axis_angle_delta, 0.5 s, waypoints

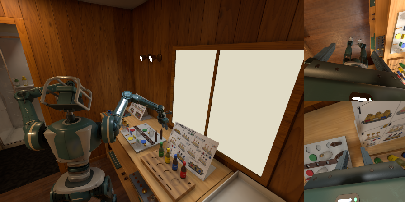R 282 -666 226, 12 -26 -96, -92 -40 -1, 38. L 400 116 434, 0 0 -100, 0 -100 0, 110. Base. Camera -795 -366 893, 93 -15 -34, -16 -99 0

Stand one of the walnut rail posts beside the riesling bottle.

right position: 11.0 0.3 -4.9; rotation: 0.85 0.28 -0.45 1.4
left position: 0.0 0.0 0.0
base: 0.0 0.0 0.0
